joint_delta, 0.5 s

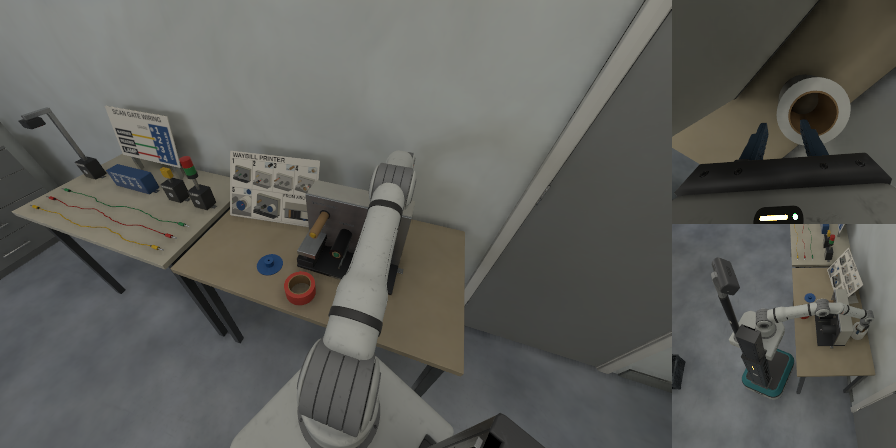R joints 65 68 48 0 63 -138, 374 -666 137, 0 -1 -100, 96 -28 1, 46. Torso joints 607. Base. Head -46 44. Camera -20 91 842, 50 -52 -70, -72 -69 0

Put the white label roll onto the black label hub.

R500538496500466500500 B500500500
